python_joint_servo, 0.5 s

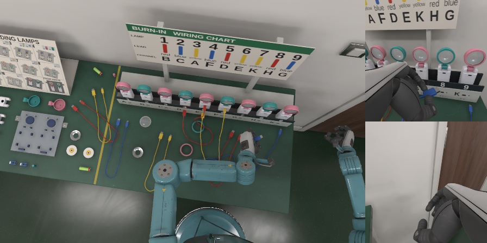R joints 45 50 -38 83 30 -49 91, 652 -398 100, 47 40 -79, 64 -77 0, 12, tips 18 28 106, 17 66 108, 6 44 74. L joints 75 13 -79 103 20 -85 126, 551 -55 179, 31 -54 -79, -87 -49 0, 5, tips 18 -33 106, 18 -60 108, 7 -45 66. Torso joints 299. Base. Camera 289 223 1357, 24 3 -97, 14 -99 1
right.servo_j([0.786, 0.880, -0.662, 1.449, 0.525, -0.848, 1.586])
right.gripper.move(0.012)
right.move_thumb(0.018, 0.028, 0.106)
right.move_index(0.017, 0.066, 0.108)
right.move_middle(0.006, 0.044, 0.074)
left.servo_j([1.307, 0.229, -1.380, 1.789, 0.352, -1.487, 2.201])
left.gripper.move(0.005)
left.move_thumb(0.018, -0.033, 0.106)
left.move_index(0.018, -0.060, 0.108)
left.move_middle(0.007, -0.045, 0.066)
torso.move(0.299)
base.move(0.000, 0.000, 0.000)

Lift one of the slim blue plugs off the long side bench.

right.servo_j([0.755, 0.788, -0.648, 1.530, 0.314, -1.024, 1.786])
right.move_thumb(0.017, 0.027, 0.107)
right.move_index(0.017, 0.065, 0.108)
left.servo_j([1.256, 0.314, -1.401, 1.922, 0.318, -1.480, 2.205])
left.gripper.move(0.002)
left.move_thumb(0.018, -0.034, 0.105)
left.move_index(0.018, -0.057, 0.106)
